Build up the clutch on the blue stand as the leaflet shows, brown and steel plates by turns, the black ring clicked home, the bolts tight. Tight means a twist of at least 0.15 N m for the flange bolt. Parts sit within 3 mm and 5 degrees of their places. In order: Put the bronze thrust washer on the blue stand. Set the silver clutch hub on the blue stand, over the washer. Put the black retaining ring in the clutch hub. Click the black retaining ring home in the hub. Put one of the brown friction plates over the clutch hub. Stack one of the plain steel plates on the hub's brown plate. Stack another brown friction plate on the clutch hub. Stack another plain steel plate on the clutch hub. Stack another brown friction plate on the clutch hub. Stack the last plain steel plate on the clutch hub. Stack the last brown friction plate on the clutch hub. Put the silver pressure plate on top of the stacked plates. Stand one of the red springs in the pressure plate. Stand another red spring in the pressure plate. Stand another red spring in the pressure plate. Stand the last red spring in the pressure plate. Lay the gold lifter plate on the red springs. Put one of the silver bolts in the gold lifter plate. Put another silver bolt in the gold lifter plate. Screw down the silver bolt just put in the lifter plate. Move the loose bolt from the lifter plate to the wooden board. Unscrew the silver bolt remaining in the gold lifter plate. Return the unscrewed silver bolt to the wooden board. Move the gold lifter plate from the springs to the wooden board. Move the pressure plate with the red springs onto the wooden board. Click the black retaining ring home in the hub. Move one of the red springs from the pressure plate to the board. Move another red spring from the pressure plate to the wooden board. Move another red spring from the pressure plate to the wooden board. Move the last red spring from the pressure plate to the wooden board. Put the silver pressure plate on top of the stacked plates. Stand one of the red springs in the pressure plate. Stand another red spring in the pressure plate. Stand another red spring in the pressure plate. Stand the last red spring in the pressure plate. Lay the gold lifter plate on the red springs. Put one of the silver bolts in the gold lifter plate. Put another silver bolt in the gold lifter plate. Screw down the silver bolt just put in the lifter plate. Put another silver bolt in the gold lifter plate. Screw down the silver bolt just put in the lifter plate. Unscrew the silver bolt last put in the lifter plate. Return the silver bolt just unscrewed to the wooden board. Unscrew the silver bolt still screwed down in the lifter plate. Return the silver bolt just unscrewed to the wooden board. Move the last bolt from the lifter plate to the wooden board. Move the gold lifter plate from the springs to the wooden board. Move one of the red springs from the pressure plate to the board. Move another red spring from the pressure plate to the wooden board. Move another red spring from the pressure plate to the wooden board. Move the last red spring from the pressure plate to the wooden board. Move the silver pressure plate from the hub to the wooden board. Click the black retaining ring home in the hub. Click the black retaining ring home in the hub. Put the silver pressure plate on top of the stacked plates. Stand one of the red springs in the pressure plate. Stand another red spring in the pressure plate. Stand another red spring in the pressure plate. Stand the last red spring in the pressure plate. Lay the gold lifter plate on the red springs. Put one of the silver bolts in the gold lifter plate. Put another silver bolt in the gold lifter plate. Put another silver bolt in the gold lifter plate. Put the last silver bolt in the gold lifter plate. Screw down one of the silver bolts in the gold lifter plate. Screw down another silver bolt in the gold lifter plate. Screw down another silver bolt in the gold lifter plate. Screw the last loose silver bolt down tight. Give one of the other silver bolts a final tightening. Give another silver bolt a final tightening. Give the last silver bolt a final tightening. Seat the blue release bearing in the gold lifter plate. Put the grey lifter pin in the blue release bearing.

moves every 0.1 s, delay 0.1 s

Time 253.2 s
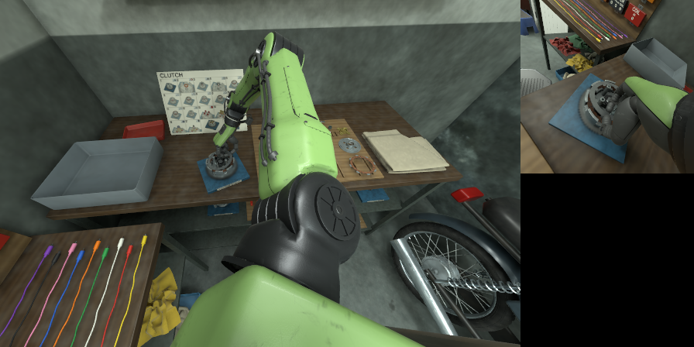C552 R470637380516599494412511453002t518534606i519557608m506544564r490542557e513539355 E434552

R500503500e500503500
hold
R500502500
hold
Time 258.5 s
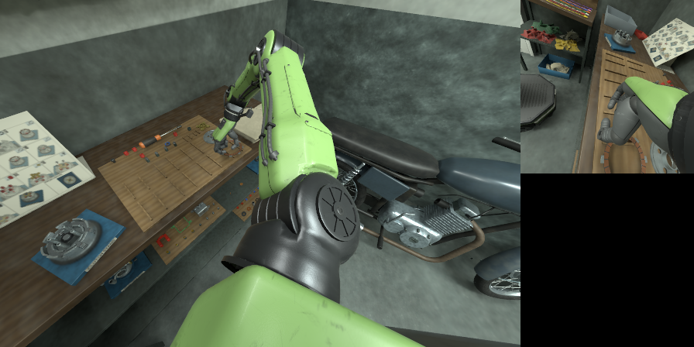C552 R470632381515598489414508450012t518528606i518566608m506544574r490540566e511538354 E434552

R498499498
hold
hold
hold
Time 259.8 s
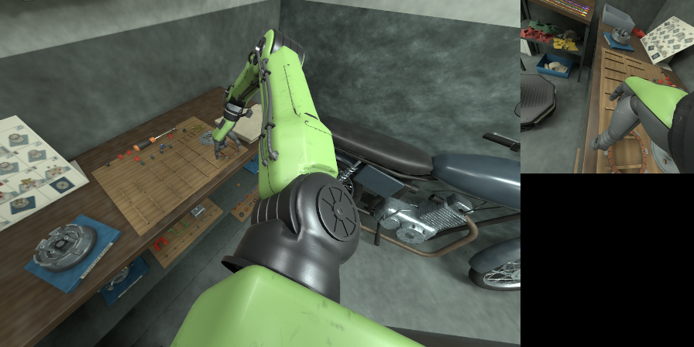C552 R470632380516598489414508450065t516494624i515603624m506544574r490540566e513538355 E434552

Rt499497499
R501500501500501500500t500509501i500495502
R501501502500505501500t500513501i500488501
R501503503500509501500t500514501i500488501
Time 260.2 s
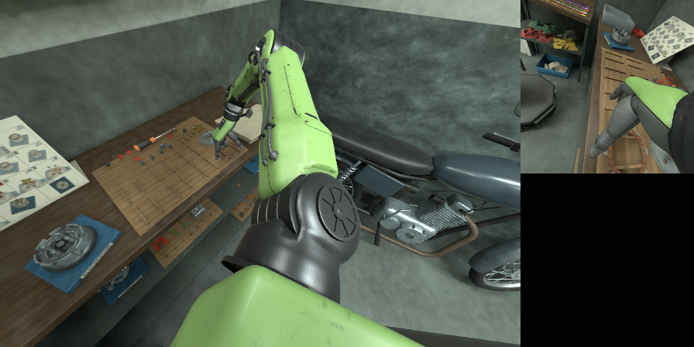C552 R470632381516598489414508450069t515489623i515603625m506544574r490540566e513538355 E434552

R502504505500513501500i500489500
R502505507500515501500t500505501i500490500
R502506508500517502500t500501499i500489500
R502506508500517502500t500501498i500489500
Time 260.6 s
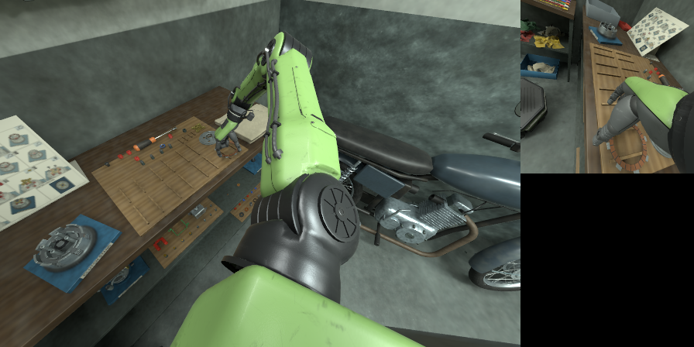C552 R471633383512598487406507466046t515505626i515588626m506544574r490540566e518539355 E434552

R502506508499517502500t500506499i500489500
R502506508499517502500t500509500i500488500
R501506509499517502500t500510500i500494500
R501507509499517501500t500510500i500494500
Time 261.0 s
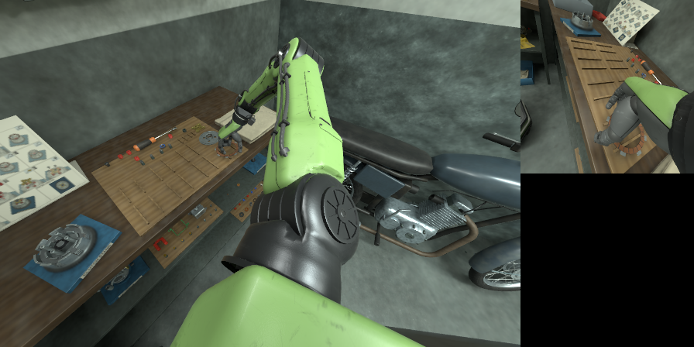C552 R471636386505598483400504492034t515509625i515574626m506544574r490540566e525542355 E434552

R502507509499517501500t500510500
R502506508498517501500t500511500
R502506508498517501500t500503499i500495499
R501507508498517501500t500501500i500499500
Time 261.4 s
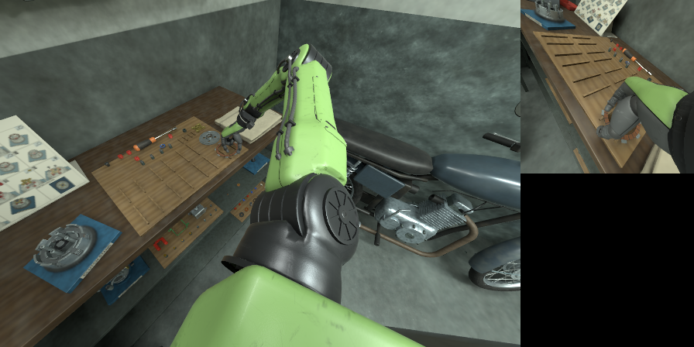C552 R472639390499598480402502517020t515521625i515568626m506544574r490540566e530544355 E434552

R502507508498517501500t500502500
R502506508498517502500
R502505508498515501500
R501504506499513501500
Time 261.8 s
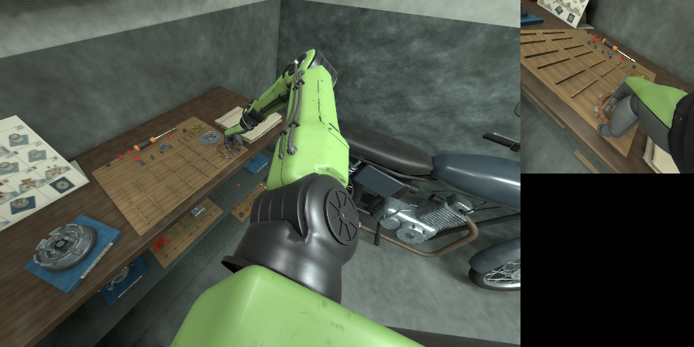C552 R472642393492597478409502542016t515524625i516567626m506544574r490540566e533547354 E434552

R501503505499509501500
R501502503499506500500
R500501502499504500500
R500501501500503500500
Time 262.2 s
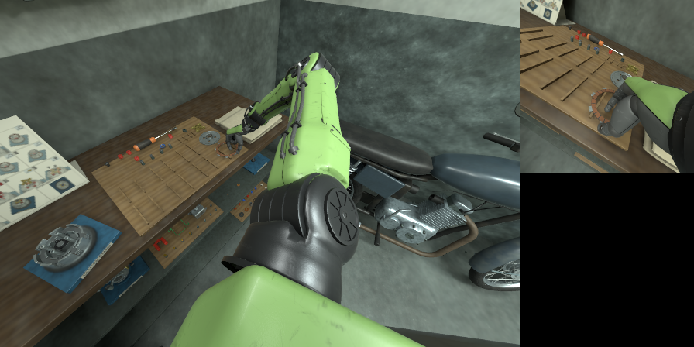C552 R473643396488597478417502555015t515525625i516567626m506544574r490540566e534548354 E434552

R500500501
hold
hold
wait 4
R501506499503502499500
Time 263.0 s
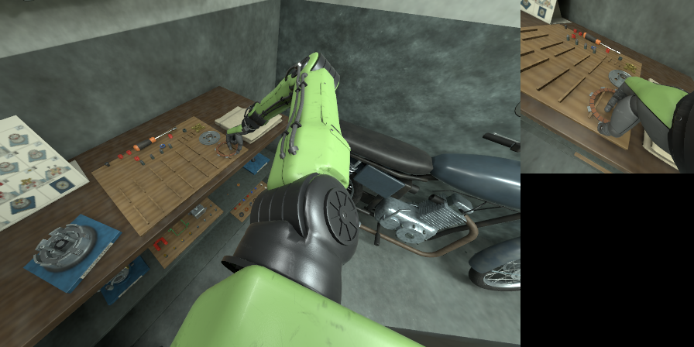C552 R473643396487597478418502557015t515525625i516567626m506544574r490540566e534548354 E434552

R501511499506504498500
R501511499506505497500
R500509499505504497500
R500506499504503497500
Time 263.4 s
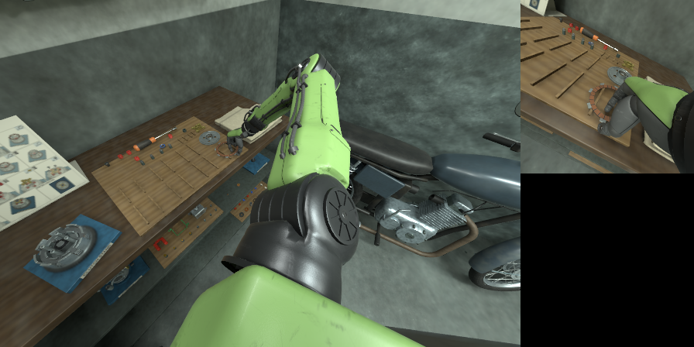C552 R473647396489598485421500561015t515525625i516567626m506544574r490540566e535548354 E434552

R500503499503502498500
R499501499
hold
R500500500
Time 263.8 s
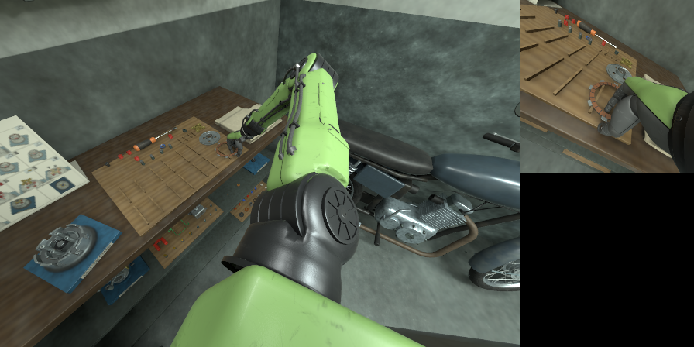C552 R473649396491599489423500564015t515525625i516567626m506544574r490540566e534548354 E434552

Rt500505500i500494500
Rt500506500
Ri500493500
Rt500500499i501493500
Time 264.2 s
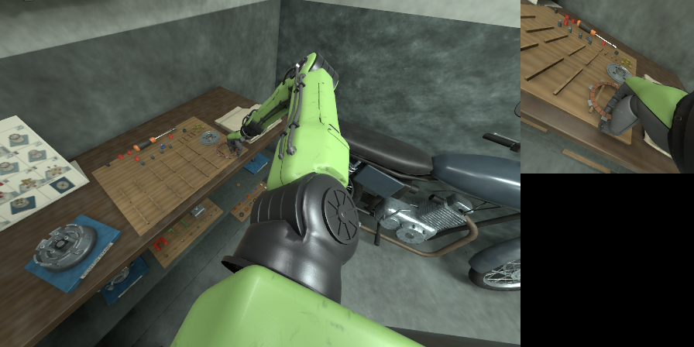C552 R473649396491599489423500564008t515530625i516562626m506544574r490540566e534548354 E434552

Rt500498500i501493500
Rt500503499i501496498
Rt501510498i501493497m500500499r500500499
Rt501517496i501489496m500500497r500500497
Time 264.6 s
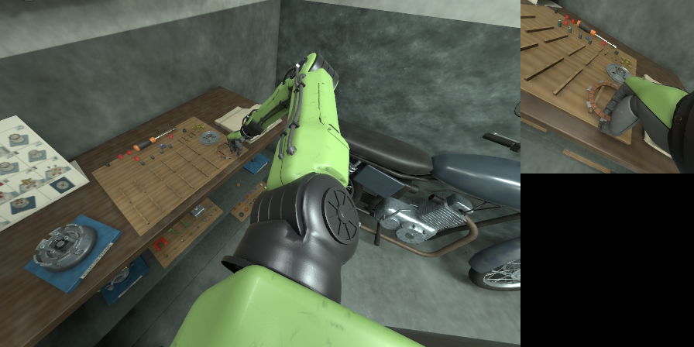C552 R473649396491599489423500564006t515529624i516557626m506544574r490540566e534548354 E434552

Rt501516495i502487495
Rt501515496i502486495m500500497r500500497
Ri503485494m500500497r500500497
Rm500500497
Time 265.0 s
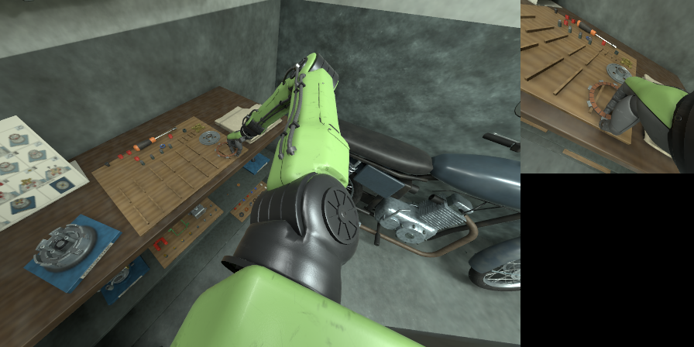C552 R473649396491599489423500564004t515532624i516558626m506544571r490540562e534548354 E434552

Rm500500497r500500497
hold
R500495500t502515495m500500497r500501497e500496500
R500488500e500488500
